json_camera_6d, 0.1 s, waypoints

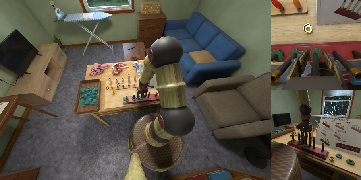R 66 75 960, -1 52 85, 99 -10 7, 62. Camera 925, 0 -52 -85
{"arm": {"position": [0.066, 0.075, 0.960], "rotation": [-0.121, -0.849, 0.515, 0.993, -0.099, 0.070], "gripper": 0.062}}

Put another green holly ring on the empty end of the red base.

{"arm": {"position": [0.065, 0.057, 0.930], "rotation": [-0.127, -0.850, 0.512, 0.992, -0.106, 0.071], "gripper": 0.062}}
